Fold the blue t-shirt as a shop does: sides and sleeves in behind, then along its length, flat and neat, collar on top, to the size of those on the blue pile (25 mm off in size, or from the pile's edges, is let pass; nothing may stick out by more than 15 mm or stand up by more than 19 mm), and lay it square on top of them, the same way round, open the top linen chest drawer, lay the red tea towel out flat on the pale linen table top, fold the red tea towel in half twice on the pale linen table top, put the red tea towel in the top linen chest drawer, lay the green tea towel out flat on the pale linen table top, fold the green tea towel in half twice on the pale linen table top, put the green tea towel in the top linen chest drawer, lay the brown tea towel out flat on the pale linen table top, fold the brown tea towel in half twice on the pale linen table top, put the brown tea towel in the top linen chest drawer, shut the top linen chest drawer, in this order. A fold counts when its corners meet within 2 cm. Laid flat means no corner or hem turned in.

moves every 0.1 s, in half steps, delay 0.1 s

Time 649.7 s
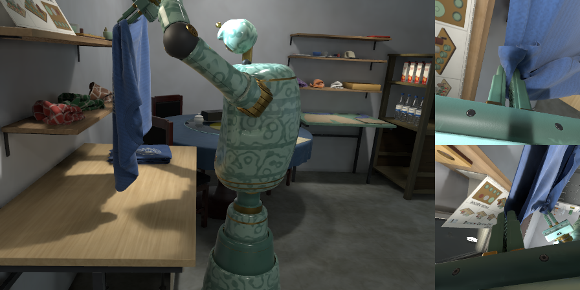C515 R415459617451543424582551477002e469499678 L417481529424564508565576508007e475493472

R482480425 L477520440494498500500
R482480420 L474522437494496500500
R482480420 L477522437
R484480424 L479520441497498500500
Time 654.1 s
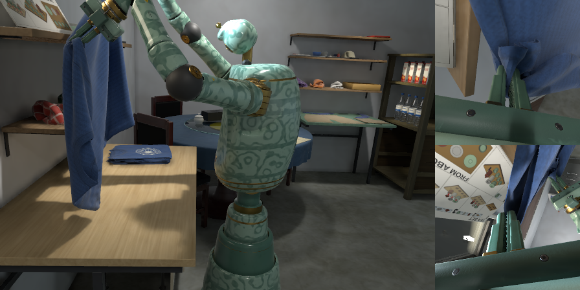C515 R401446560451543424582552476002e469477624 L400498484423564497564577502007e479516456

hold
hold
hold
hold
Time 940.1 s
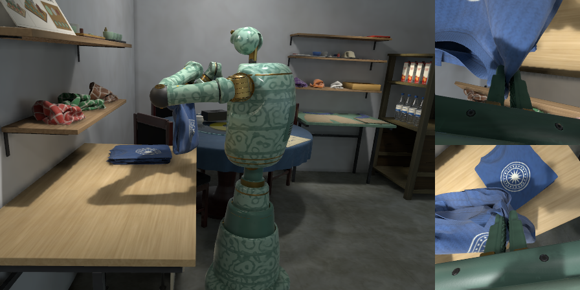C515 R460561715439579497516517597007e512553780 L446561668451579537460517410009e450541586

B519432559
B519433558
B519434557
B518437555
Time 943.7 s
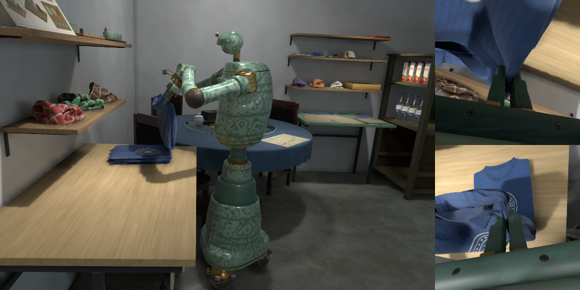C515 R418568749448579469469517594007e453562828 L428568701440579509507517402008e476549630

R494522500e513528495 L496524499
R496526499 L496526499
R493528499 L493528499
R490528499 L490528499
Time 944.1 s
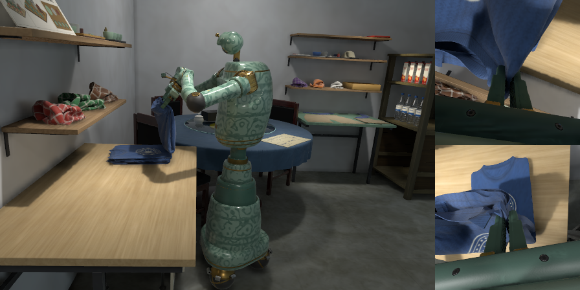C515 R417574749448579468469517594007e456568827 L427574701440579509507517402008e478554630

R486528498 L484530496500498503500
R479530496500498503500 L479530496
R469530492499498504500 L469530492
R459530491 L462530491500500503500e510530507
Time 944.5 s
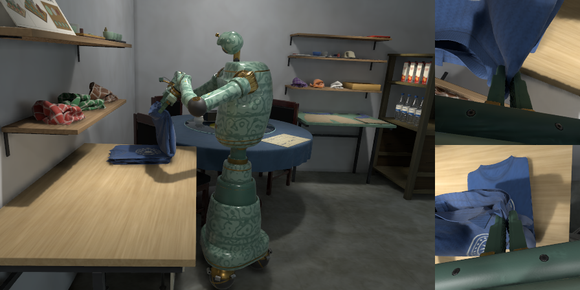C515 R412581748447579468468517593006e459573826 L422581700439579509508517402008e480559631

R453532488 L454532487499498504500
R449534487499500504500 L452536487
R449534487e505522477 L449536487500498503500
R449536487499500504500e504520476 L450536489502500504500
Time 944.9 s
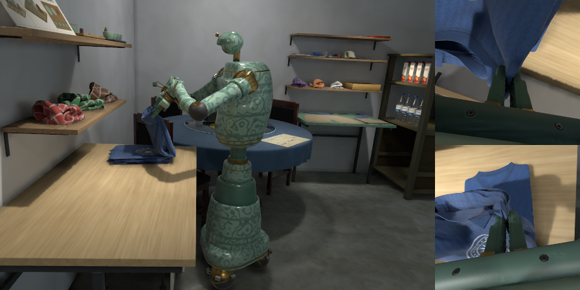C515 R401588746446578467468517593006e459577822 L412588698438578508508516402008e481564633

R449542487e502516477 L450540486500500506500
R447544486499498504500e502514477 L450544486
R446548487499498504500 L447550486500498503500
R444552486499500504500 L447552486499498504500
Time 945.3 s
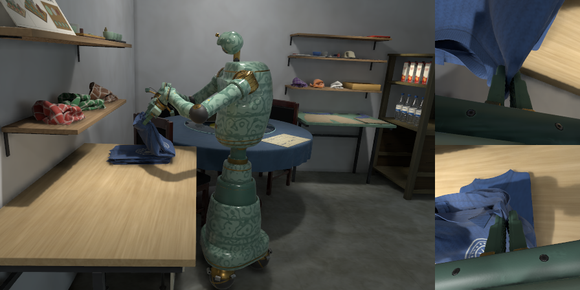C515 R390598743445577467466516593006e460580817 L401598695436577507508516402008e481567636

R444554486500500506500 L447554486
R447552486 L450554486500498506500
R452550487499498504500 L454552487
R456550488 L459552488
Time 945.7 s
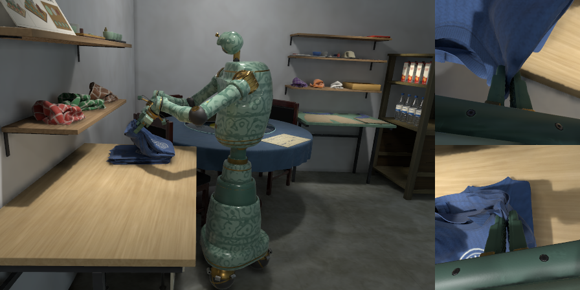C515 R379610740444575466466516593006e458581811 L390610692434575506508516402008e480570640

R457552490 L460552490500498500500
R459552488 L461552488
R461552488 L463552490
R466548490 L467548491501498501500
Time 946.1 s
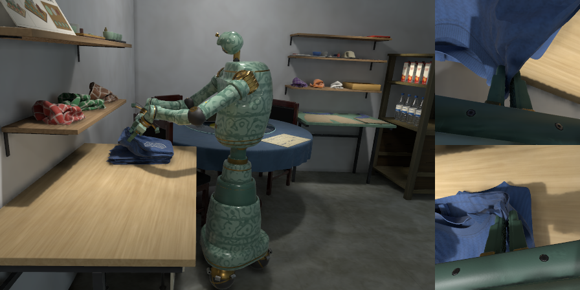C515 R370622737443575466465516592006e456581803 L381622689434575506509515402008e477571647

R480528495 L481528493
R493508499 L494508497
hold
hold
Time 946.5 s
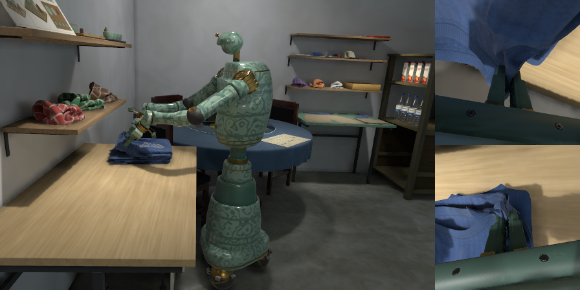C515 R368626737443575466465516592006e455580800 L379626689434575506509516402008e477572650

hold
hold
hold
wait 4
R491514495500502500500 L489514495497500500500
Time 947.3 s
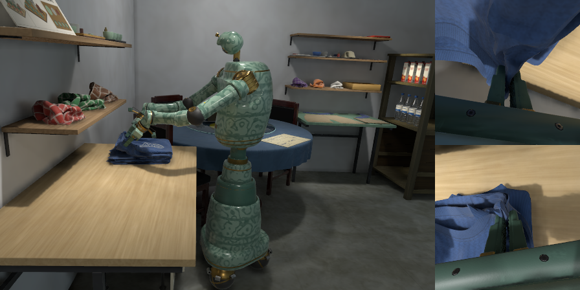C515 R367626737443575466465516592006e455580800 L379625689434575506509516402008e476572650

R481528493503504500500 L476528491
R477532492504506501500 L473532488497500500500
R480528492503506503500 L477528489497500500500
R486526492501504501500 L480526492497500500500
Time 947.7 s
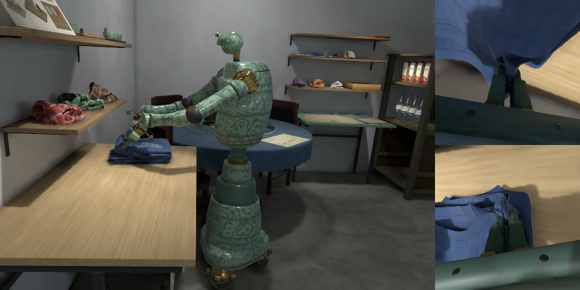C515 R364631735442575469468514594006e454579793 L374631687434575505509514401008e474571657

R487524493 L483524492
R487522496500502500500 L484524493
R489520495 L487522493500500500500
R494514497500502500500 L491516495
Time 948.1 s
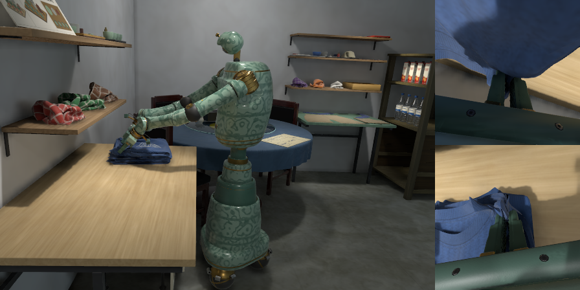C515 R361636734441575470470514594007e453577787 L371635686434575505508514401009e471569664

R496506499
L498512496497500500500
hold
hold
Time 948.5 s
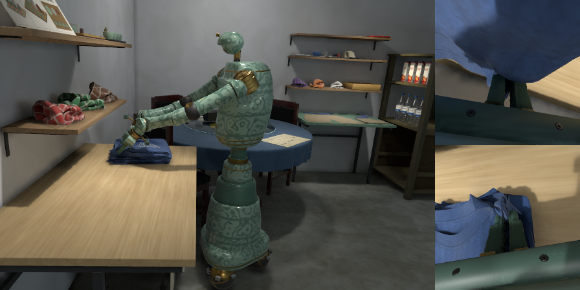C515 R361637734441575470470514594007e453577786 L370636686434575505508514401009e471569665

R499502501503500500505 L500508494499500499510
R497500503503502500516 L500504492497498500514
R496500504 L498504490497498500500
R499496504500502500504 L500496494497498500504
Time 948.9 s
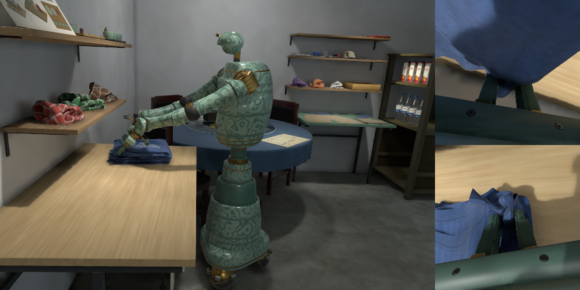C515 R360637734441576472471513595023e452577787 L370636685434575504509513401023e471569664

R500496508503502500500 L503496494496498499500
R500498508504504501503 L504498493496496499500
R497498509504504501500 L503498491496496499500
R499500510504504501500 L503498489494496500503
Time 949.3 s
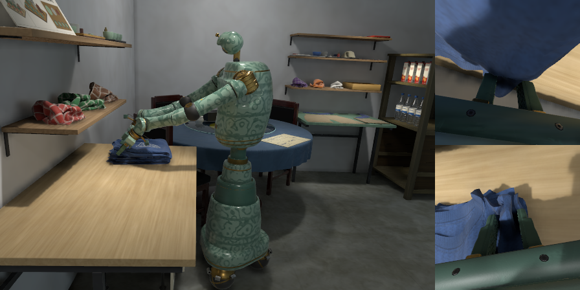C515 R360636736440576474473511596030e453577787 L370636683435576501511510401027e471569663

R498500514506504500500 L502498486494496500500
R499500516506504500500 L504502484496496499500
R496500518504504501500 L502502480496496499500
R496502521504504501500 L504500476496496499500
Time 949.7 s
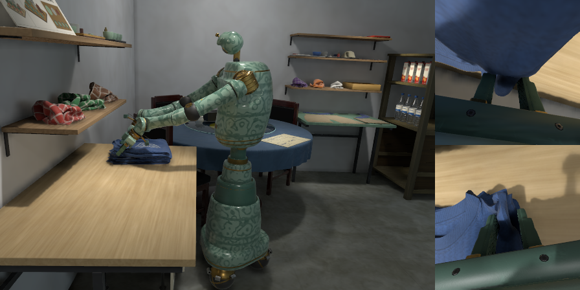C515 R359636739439576479475507597030e453577788 L371636681435576497513507401030e471569663

R498502523504504501500 L505500474496496499500
R496502524504504501500 L504502473496496499500
R495502526504504501500 L505502474496496499500
R496502524506504500500 L505502474494496500500
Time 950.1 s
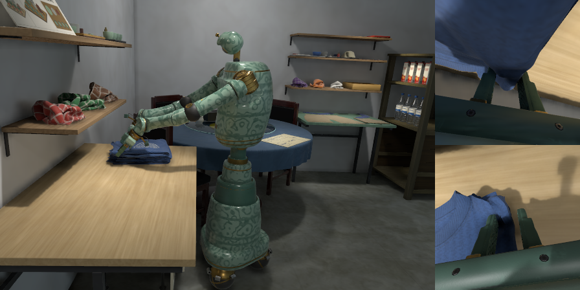C515 R359637743438576483478504597030e453577790 L371636676436577493516504401031e472569660

R496502521506504500500 L506504476494496500500
R498502517 L507504481496496499500
R500496514503502500500 L508500488497498497500
R503490511504502498503 L511494491497498497503
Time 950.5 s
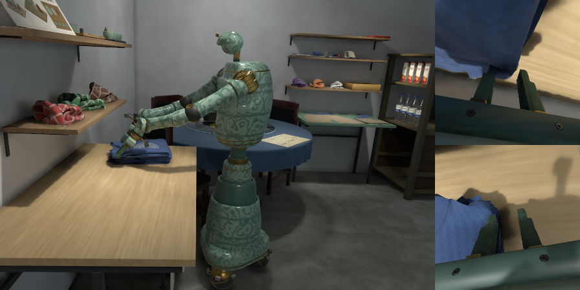C515 R358637748437577486480501598030e453577792 L372636672436576489518502402030e473570657

R510480510 L514486494498498496500
R516472507501500496500 L517476500500500494500
R523464505500500494500 L521466504500500494500
R524458504501500493503 L526460505500500494500
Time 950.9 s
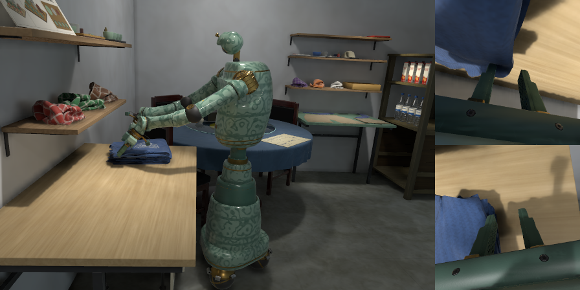C515 R360632750439578488481500598033e453578797 L375632671439578488519500402033e474570652

R531458502501500493500e509508520 L531460505501500493500
R534460502503500491500 L534460508501500490503
R540458502501500490500 L539458512503500489500
R545456502501500490500 L541456514503500489504
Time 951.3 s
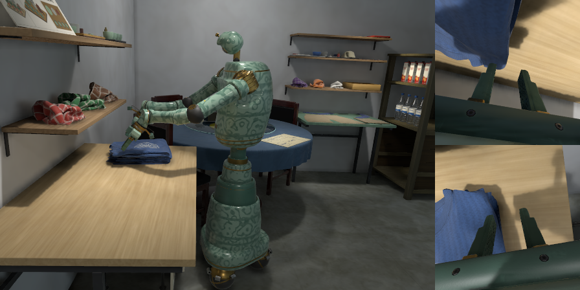C515 R367624750443582489481500598036e455580801 L382624672443582489519500402036e477568644

R551454502501500490500 L547454517501500490500
R558452503503500489503 L553452520501500490500
R564450503503500489500 L560450524503500489500
R568448501503500489500 L564448525503500489500
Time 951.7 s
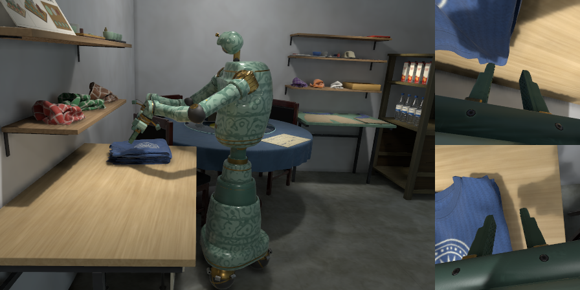C515 R378614751449585490481500598039e457581806 L392614676449585490519500402037e479567638

R574446501503500489500 L567444528503500489500
R578444502503500489500 L571442529503500489503
R581442502503500489500e504506504 L576440531503500489500
R581444502503500489500 L574442532501500490500
